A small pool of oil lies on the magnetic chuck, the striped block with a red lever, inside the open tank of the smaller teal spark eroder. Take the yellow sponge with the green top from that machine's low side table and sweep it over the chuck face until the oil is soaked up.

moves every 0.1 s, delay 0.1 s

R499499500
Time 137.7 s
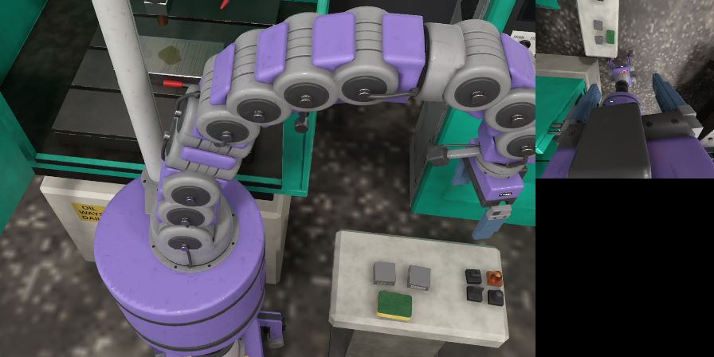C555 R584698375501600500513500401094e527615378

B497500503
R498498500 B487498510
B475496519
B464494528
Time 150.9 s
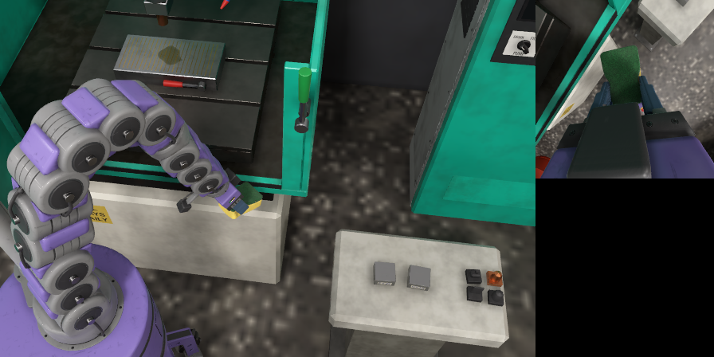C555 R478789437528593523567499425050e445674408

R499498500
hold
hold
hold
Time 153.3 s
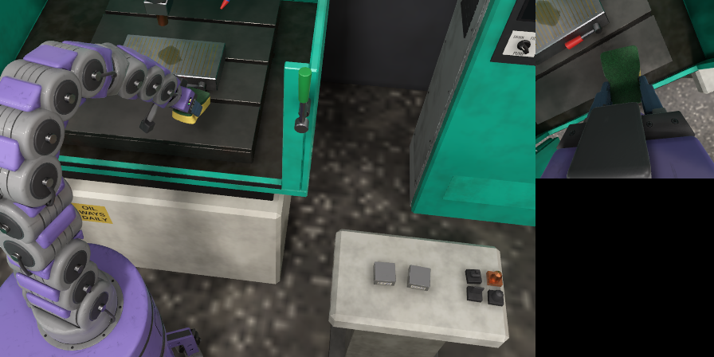C555 R448756488518587547592502462050e418659418

R489488547505487498500
R492491548506487498500
R496495546506488499500
R500499539505490499500
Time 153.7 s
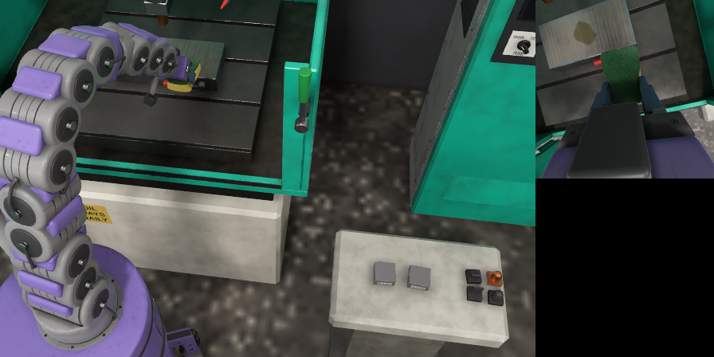C555 R443752509511583555598500479050e420661427

R502499523503494499500
hold
hold
hold
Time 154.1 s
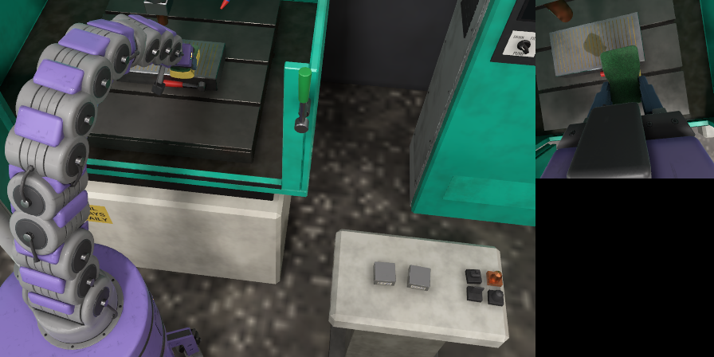C555 R444752518508581558599500487050e425665434

R500499499501500500500
R500499499
R500503507
R500511522
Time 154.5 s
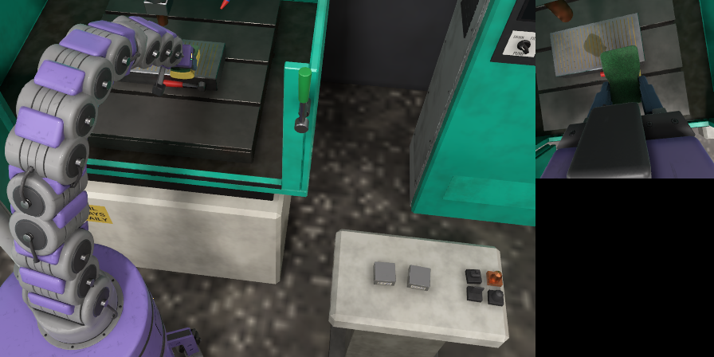C555 R444752518508581558599500487050e425665433

R500519535
R500525541500501500500
R500527540
R500530534
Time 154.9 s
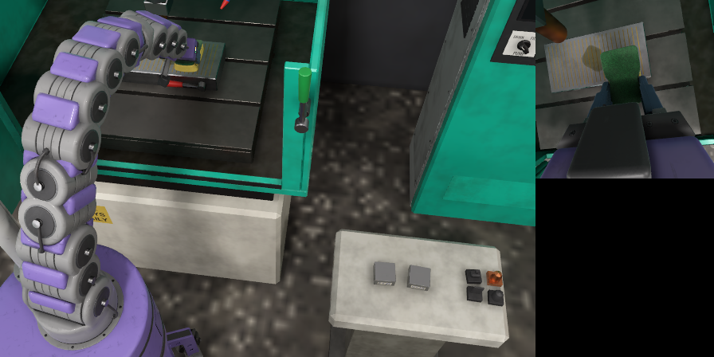C555 R444762534508581557599500486050e425674447

R500528527
R499525519
R497521512
R496518506
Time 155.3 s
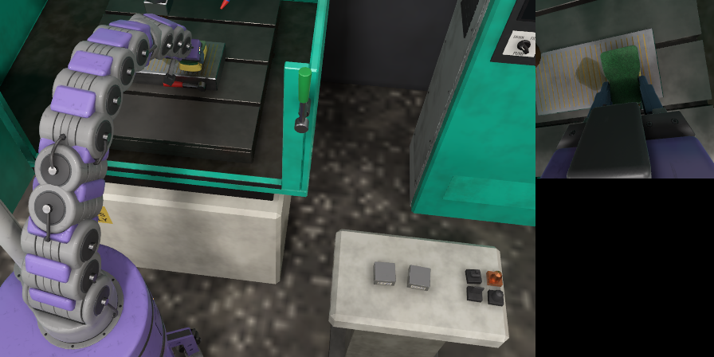C555 R444774545508581558599500486050e426686459

R492511504
R483504503
R475502503
R472502502500500500500
